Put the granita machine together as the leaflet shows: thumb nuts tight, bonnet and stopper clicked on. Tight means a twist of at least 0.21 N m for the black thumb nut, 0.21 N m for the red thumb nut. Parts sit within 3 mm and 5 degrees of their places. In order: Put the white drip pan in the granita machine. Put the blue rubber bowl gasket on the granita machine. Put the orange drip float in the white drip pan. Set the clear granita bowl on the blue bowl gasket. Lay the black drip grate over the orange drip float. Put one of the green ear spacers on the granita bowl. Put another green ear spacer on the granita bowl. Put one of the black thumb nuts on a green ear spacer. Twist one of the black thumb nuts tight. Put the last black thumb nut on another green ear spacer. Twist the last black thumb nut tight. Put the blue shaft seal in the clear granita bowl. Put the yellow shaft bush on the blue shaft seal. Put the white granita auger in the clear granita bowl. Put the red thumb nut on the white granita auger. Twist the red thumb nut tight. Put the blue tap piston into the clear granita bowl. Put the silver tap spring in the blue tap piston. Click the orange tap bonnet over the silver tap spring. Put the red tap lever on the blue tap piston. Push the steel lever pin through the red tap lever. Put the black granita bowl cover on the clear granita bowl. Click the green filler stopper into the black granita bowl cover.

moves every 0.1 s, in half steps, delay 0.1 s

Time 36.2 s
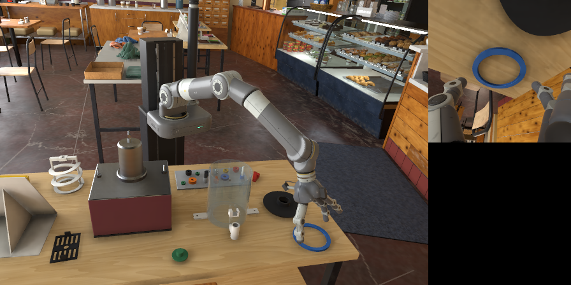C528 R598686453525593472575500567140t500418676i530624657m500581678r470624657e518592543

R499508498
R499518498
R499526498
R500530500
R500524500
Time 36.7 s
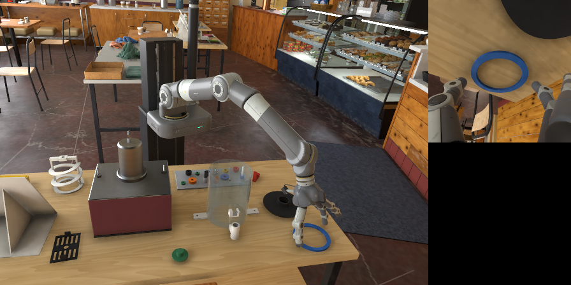C528 R597691453525593472574500567140t500418676i530624657m500581678r470624657e518594542

R500514500
R500506500
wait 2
Rt500510500m500491500
Rt500513500m500487500
Rt500512500m500487500
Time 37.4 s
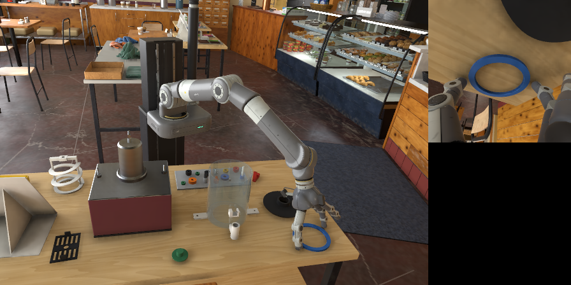C528 R598693453525593472575500567137t500419676i530624657m500579678r470624657e518595541

Rt500508500m500487500
Rt500496501m500496501r500500501
Rt500499502i500495504m500493502r500496504
Ri500493506m500495502r500493506
Rt500506501i500492506m500492501r500493506
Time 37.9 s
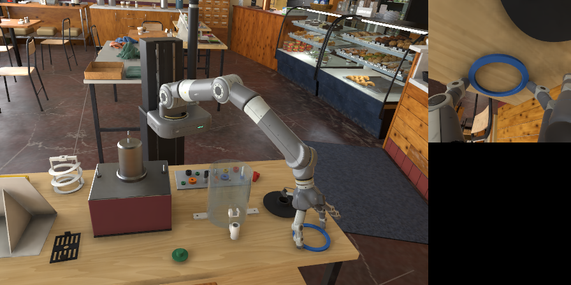C528 R598693453525593472575500567122t500423676i530623658m500569678r470624658e518595542

Rt500506500i500492506r500492506
Ri500492506r500492506
Ri500492505r500493505
Ri500493505r500494504
hold
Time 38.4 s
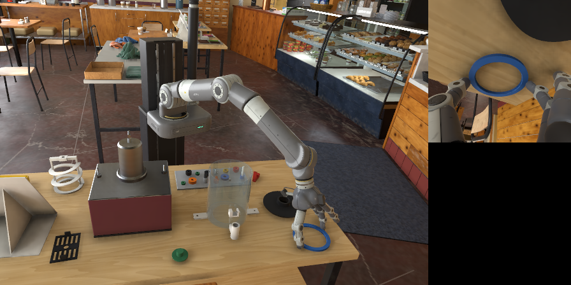C528 R598693453526593472574500567119t500425676i530611668m500568678r470612667e518595541

Rt500505501i500497502m500492501r500496502
hold
Ri500498501r500497501
hold
hold
R497504500
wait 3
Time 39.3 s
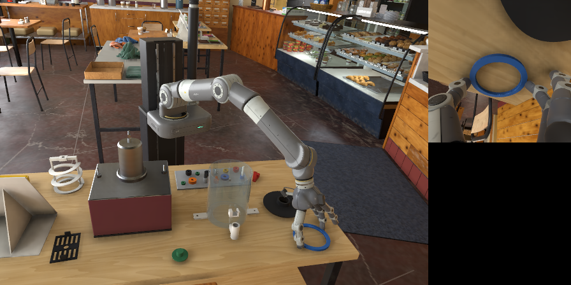C528 R598693453526593472574499567116t500426677i530607670m500566678r470605671e518595541

hold
hold
R499502498e506502505
hold
hold
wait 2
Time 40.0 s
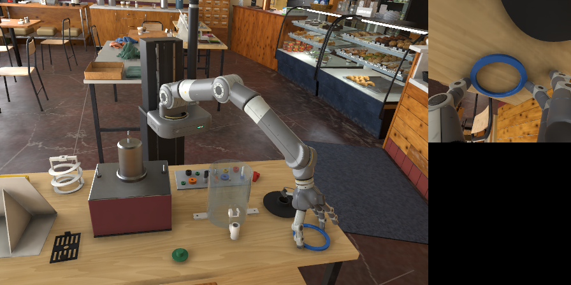C528 R598693453525593472575499567115t500427677i530607670m500565679r470605671e519595542

hold
hold
R500500500
hold
hold
Rt500504500m500494500
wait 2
Rt500504500m500494500
R500498500t500505500m500493500
R500486500
R497470502
R488454514
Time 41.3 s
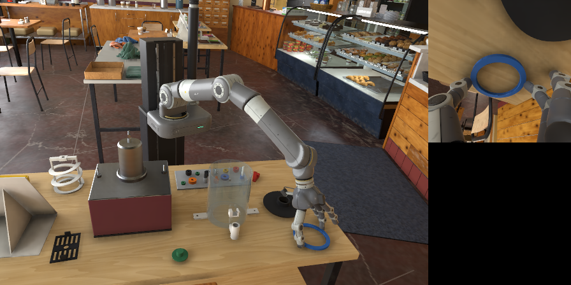C528 R598692453525593472575500567111t500429676i530606670m500563678r470605671e519594542

R478444527
R463444541
R455450550t500505500i500499500m500493500
R458460547
R467470538
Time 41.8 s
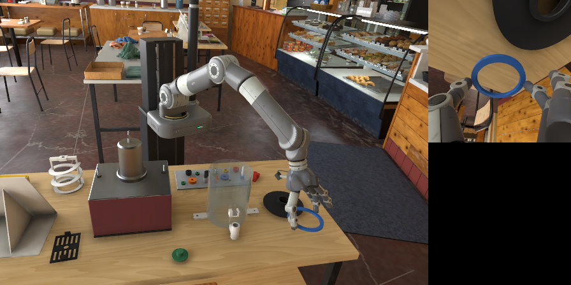C528 R590678462526592472574500567109t500430676i530606671m500562678r470605671e512575549

R477482526
R485488514
R495494506
hold
R500500500t500505500m500493500
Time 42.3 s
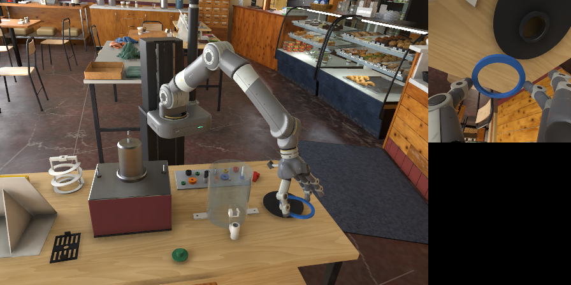C528 R584673468525593472574500567107t500431676i530605671m500561678r470605671e508566554

hold
R497500500 B500500501
B500500505
B500500512
B500500521
